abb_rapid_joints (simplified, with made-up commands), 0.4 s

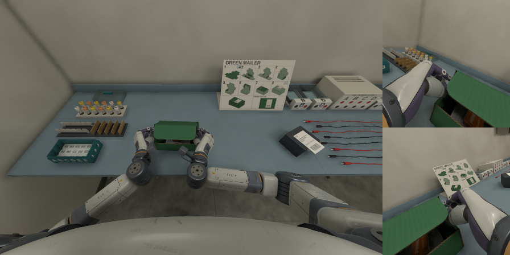R joints 32 22 -83 112 -46 -98 144, 499 -29 116, 82 33 -47, 51 -79 34, 3, tips 19 39 124, 22 61 127, 4 51 124, -12 50 120, -28 51 109. L joints -3 36 -39 123 -49 -59 134, 507 178 117, 79 -39 -47, -56 -76 -33, 0, tips 25 -37 125, 28 -56 127, 5 -48 122, -12 -45 120, -27 -49 110. Torso joints 731. Base. Head 0 52. Camera 124 0 636, 62 0 -79, 0 -100 0
T_ROB_R: MoveAbsJ [31.7,22.3,-83.3,112.0,-46.4,-97.5,144.1], v10, fine, tool0;
T_ROB_R: g_MoveTo 2.6;
T_ROB_R: Set_thumb [19.4,38.7,124.2];
T_ROB_R: Set_index [22.1,61.5,126.8];
T_ROB_R: Set_middle [4.1,51.1,124.2];
T_ROB_R: Set_ring [-12.1,50.2,120.2];
T_ROB_R: Set_little [-27.5,51.3,109.3];
T_ROB_L: MoveAbsJ [-2.9,35.9,-38.5,122.7,-49.1,-58.8,133.6], v10, fine, tool0;
T_ROB_L: g_MoveTo 0.1;
T_ROB_L: Set_thumb [24.9,-36.7,124.7];
T_ROB_L: Set_index [28.5,-55.9,127.1];
T_ROB_L: Set_middle [4.8,-47.8,122.2];
T_ROB_L: Set_ring [-12.3,-44.7,120.1];
T_ROB_L: Set_little [-27.1,-49.5,109.6];
Set_torso [731.3];
Set_base [0.0,0.0,0.0];
Set_head [-0.1,51.9];

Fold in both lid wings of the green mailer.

T_ROB_R: MoveAbsJ [31.9,22.4,-83.3,111.9,-45.9,-97.0,143.8], v10, fine, tool0;
T_ROB_R: g_MoveTo 24.6;
T_ROB_R: Set_thumb [15.6,27.6,124.2];
T_ROB_R: Set_index [21.0,70.0,125.3];
T_ROB_R: Set_middle [4.1,64.8,125.2];
T_ROB_R: Set_ring [-12.1,64.3,121.6];
T_ROB_R: Set_little [-27.5,67.5,109.3];
T_ROB_L: MoveAbsJ [-2.8,37.0,-38.9,122.6,-48.2,-57.3,133.2], v20, fine, tool0;
T_ROB_L: g_MoveTo 0.0;
T_ROB_L: Set_thumb [15.0,-60.6,114.7];
T_ROB_L: Set_index [19.8,-36.3,119.1];
T_ROB_L: Set_middle [4.1,-48.0,122.5];
T_ROB_L: Set_little [-27.2,-49.4,109.6];
Set_head [-0.2,51.9];
